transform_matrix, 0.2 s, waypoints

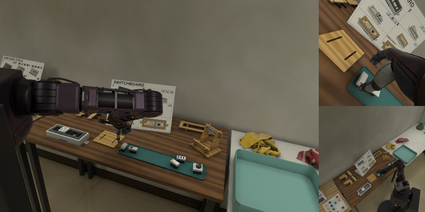R 411 -351 88, 0 0 -100, 94 -33 0, 61, tips 13 2 104, 20 76 105, 6 76 105, -8 34 55, -18 33 50. Base. Camera -510 -399 722, 89 -13 -44, -11 -99 7
matrix: 0.333 0.943 0.001 0.411 0.943 -0.333 0.005 -0.351 0.005 -0.001 -1.000 0.088; gripper: 0.061; thumb: 0.013 0.002 0.104; index: 0.020 0.076 0.105; middle: 0.006 0.076 0.105; ring: -0.008 0.034 0.055; little: -0.018 0.033 0.050
base: 0.000 0.000 0.000

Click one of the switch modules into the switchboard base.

matrix: 0.385 0.923 -0.004 0.405 0.923 -0.385 0.001 -0.364 -0.001 -0.004 -1.000 0.078; gripper: 0.062; index: 0.020 0.077 0.105; ring: -0.008 0.034 0.056
